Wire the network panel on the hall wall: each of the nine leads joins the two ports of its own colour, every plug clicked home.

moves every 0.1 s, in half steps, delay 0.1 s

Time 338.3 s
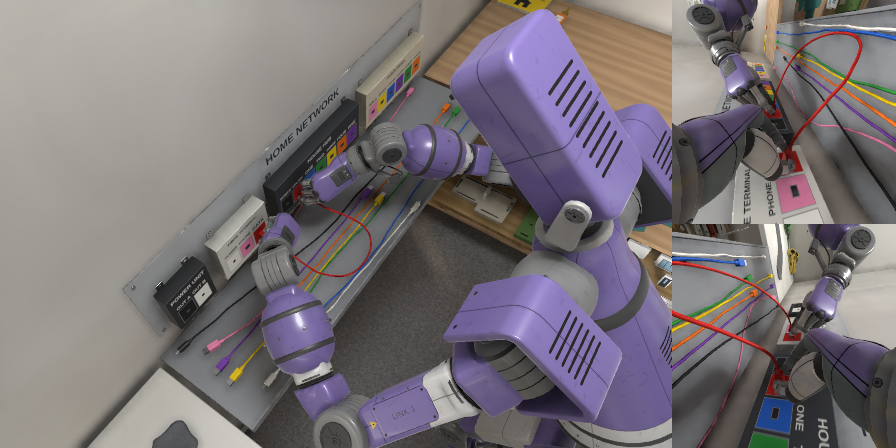C555 R473737439436567538442491419004t518538623i516568626m506545563r490543556e584729450 L451737410440566545442503419007t517468624i517437626m507455563r490457555e494725307

Rt498495501i499496499m500499506r500499505
Rt498495501i500495499m500498507r500499505
R500500500t498497501m500500507r500499505 Lt500501500m500501504r500501503
Ri500497500r500498504 Lt499501500i499500500m500502507r500501505
Rm500500502r500499503 Lt499501500m500501507r500501505
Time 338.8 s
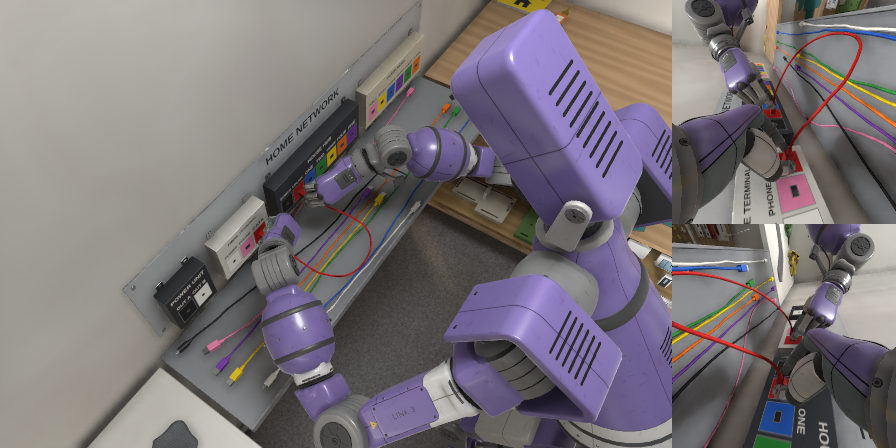C555 R474738438436567538442491419008t516531624i515566626m507543571r490541562e586730450 L451737410440566545442503419007t516468624i517437625m507455566r490458557e494725307

R501502494510500500500i500497500m500500501 Lm500500505r500501506
R503506491518498502500 Lm500501503r500501505
R505506487517498503500 Lm500500502r500501504
R505504489511500502500m500500501 Lm500500502
Ri500501500r500500501
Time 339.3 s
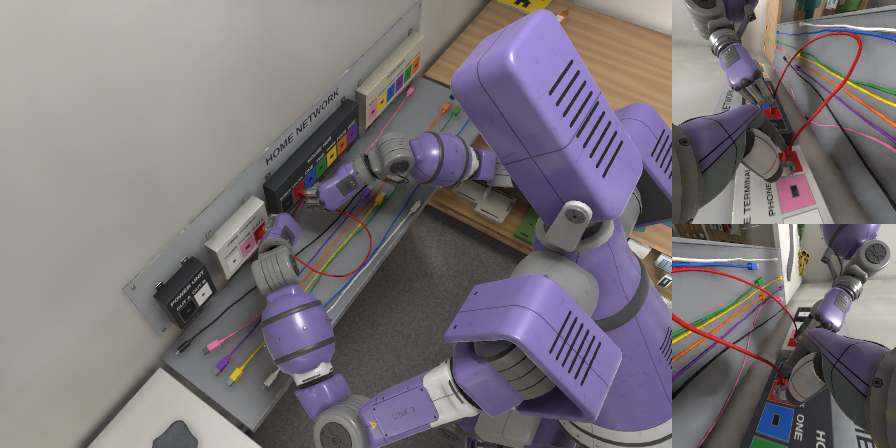C555 R475738436435562544443499418007t515531624i515563626m507543572r490541565e586731449 L451737410440566545442503419007t516469624i516437625m507457573r490460565e494725307

R500502497t500499500m500500501
Rm500500501
hold
Rt500503500i500496500r500500501
Rt500505500i501494500
Rt500505500i501494500
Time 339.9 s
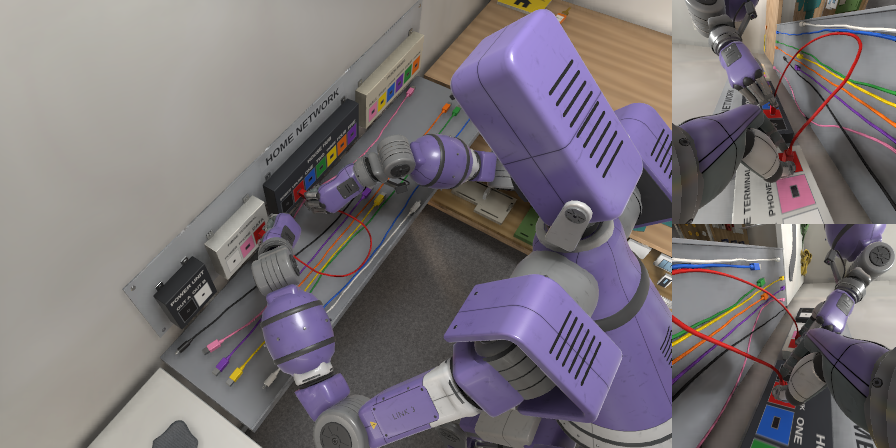C555 R475739436435562545443500418006t515532624i515562626m507543574r490541566e586732449 L451737410440566545442503419007t516469624i516437625m507457574r490460565e494725307

Rt500505500i501494500
Rt499505500i500494500
Rt499505500i500494500
Rt500501499i500496498
Rt501508498i502490497m500500499r500500499
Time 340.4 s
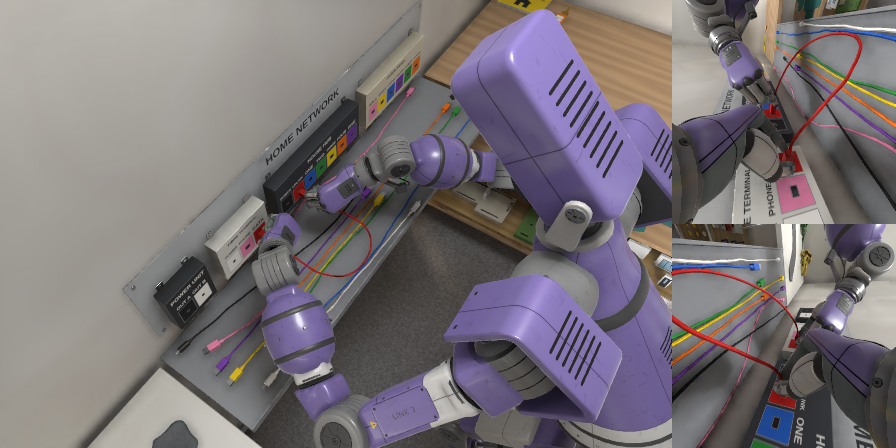C555 R475739436435562545443500418000t515537625i516555627m507543574r490541566e586732449 L451737410440566545442503419007t516469624i516437625m507457574r490460565e494725307

Rt501514496i502486495m500500497r500500497
Rt501517495i503485495
Ri503485494m500500497r500500497
Rt501517494i502484494m500500497r500500497
Rm500500497
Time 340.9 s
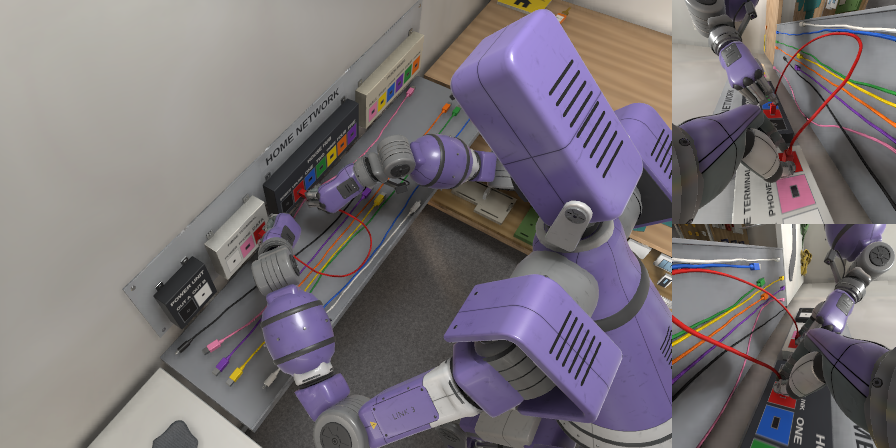C555 R475739436435562545443500418000t516538625i518553626m507543570r490541563e586732449 L451737410440566545442503419007t516469624i516437625m507457574r490460565e494725307

Rm500500497r500500497
hold
Rm500500497r500501497
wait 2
R498500501m500501498r500501498
R496500505
R493500507
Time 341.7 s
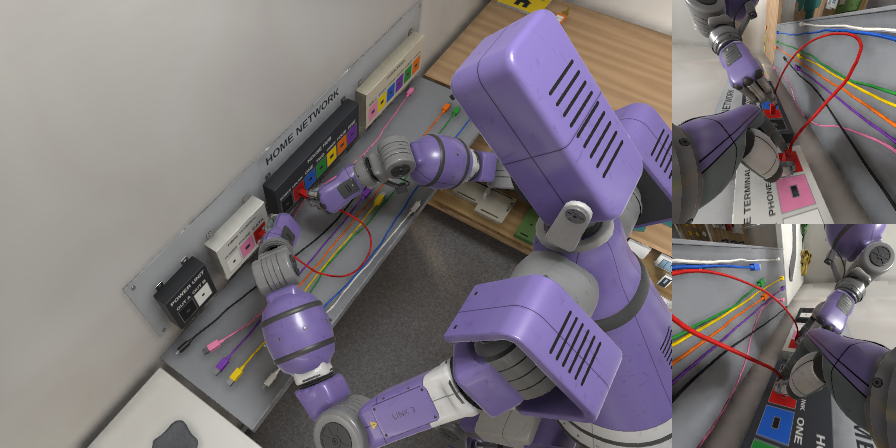C555 R475739436435562545443500418000t515537625i516553626m507544564r490542557e586732449 L451737410440566545442503419007t516469624i516437625m507457574r490460565e494725307

R489500512
R486502515
R483502517e491498497
R482502520e489498498
R482500520
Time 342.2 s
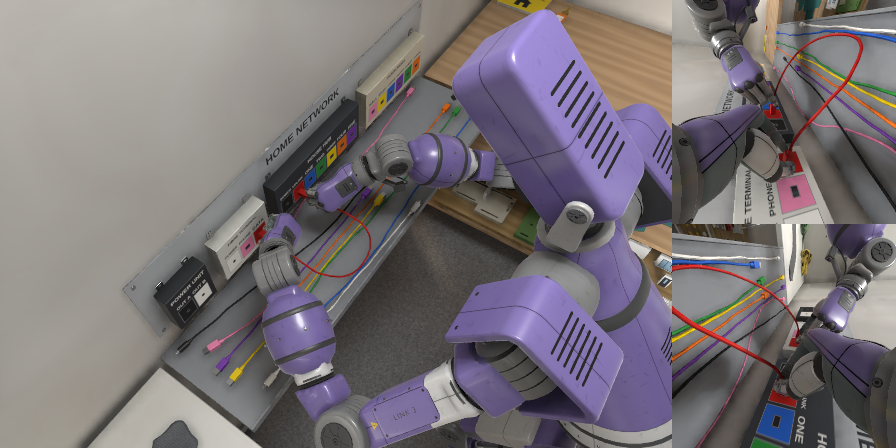C555 R474739437435562544443500418000t516538625i517551626m507544563r490542556e585731448 L451737410440566545442503419007t516469624i516437625m507457574r490460565e494725307

R480498524 L500502503
R478498525
R478500528
R478500528
R479500527
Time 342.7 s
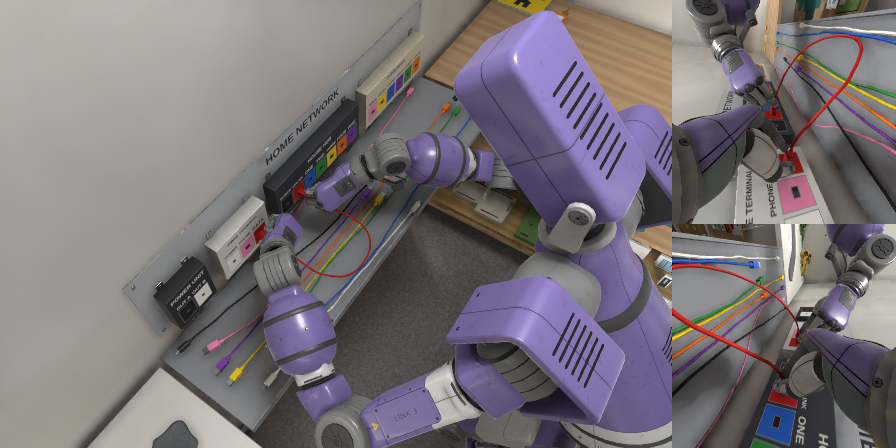C555 R474739437436563543444499417000t518538625i517551625m507544563r490542556e584731448 L452737409440566545442503419007t516469624i516437625m507457574r490460565e495726307

R484498523
R490498517
hold
hold
hold
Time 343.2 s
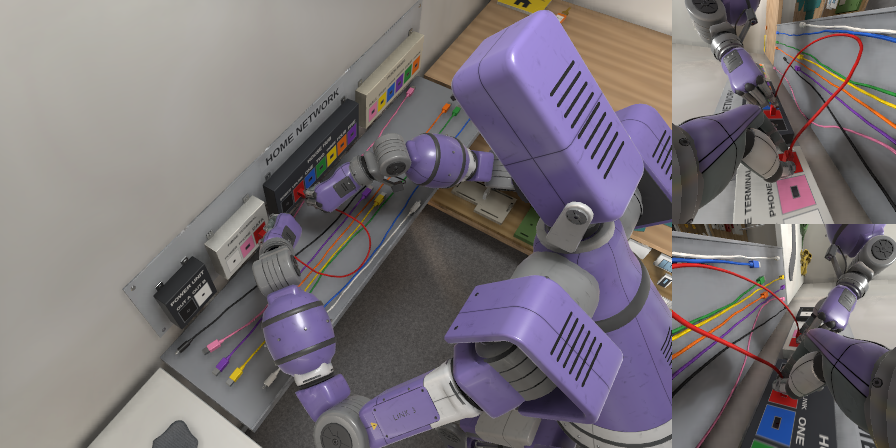C555 R474739436436563544443499418000t519539624i517550625m507544563r490542556e585731448 L452737410440566545442503419007t516469624i516437625m507457574r490460565e494726307

R494498509501500502500t498513496i502489496m500501500 L498502501t499503500i499498500
R500500503500500500500t497504498i500498499m500500504r500499504 L501500502
R500500500t496495500i498509500m500499509r500498508
R503498498t497491500i498513500m500500508r500499507 L503498498
R513486491t497491500i498514499m499500506r500499506 L514488488
R530476484t498494500i498511499m499500503 L526476477
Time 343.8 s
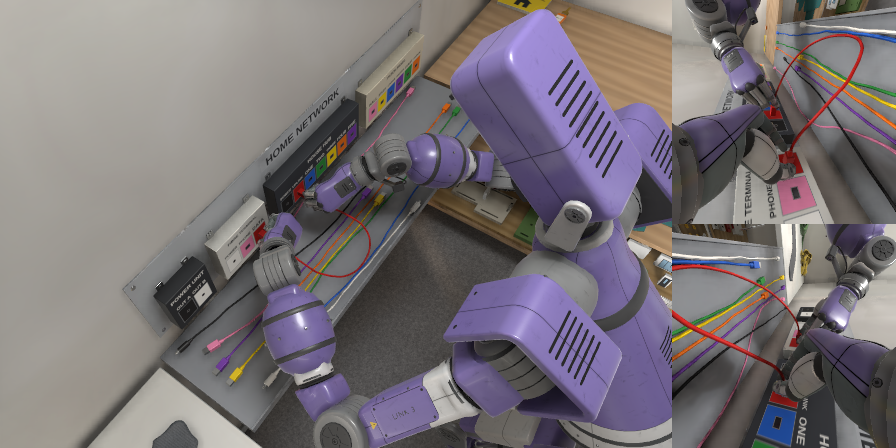C555 R474739436436563544443500418000t516535624i517556625m507544571r490541563e585731448 L452737410440566545442503419011t515472624i515435625m507457574r490460565e494726307

R553466485500504500500t499498500i499503500m500500502 L531468457
R568466496500512500500i500499501m500500501 L528468439
R567478516500522500500t500501500i500498501 L509480433500498500500
R558494535499532498500 L489496435500496500500e516486440
R543504543499538498500 L476508444501496502500e516490453
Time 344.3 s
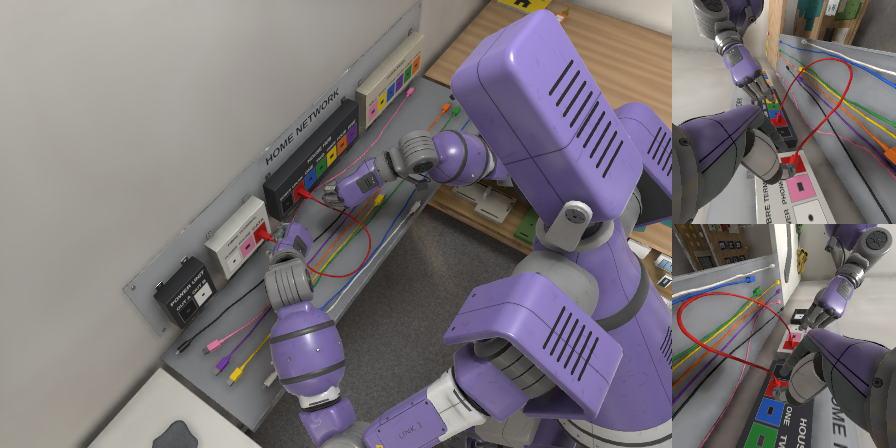C555 R488732435439562549437499423009t515530624i516564626m506544574r490540566e594733450 L458730397440566544443503418011t515472624i515435625m507457574r490460565e496722294

R533508543500540500500 L472512453500496503500e513490462
R526512541500538500500 L471512459498496501500
R524510542500538500500 L471512462500496500500
R525512539502538499500 L471514462500494500500
R525512539502538499500 L473514461
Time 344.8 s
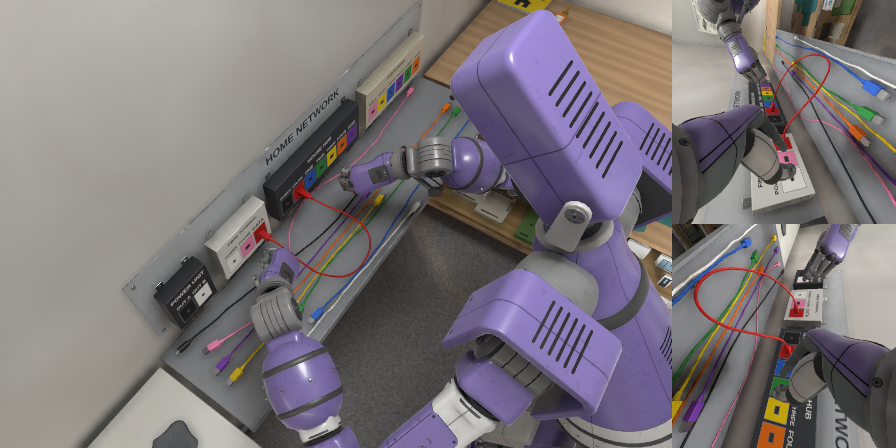C555 R497734448459563566414499449008t515530624i515564626m506544574r490540566e599738446 L451733385437566542446502416011t515472624i515435625m507457574r490460565e500719283

R523510540500538500500 L473514461500494503500
R524510542500538500500 L473514461
R524512542502540499500 L473514461498496501500
R524512542502538499500 L471514462500494500500
R524512542500538500500 L471514462500494500500
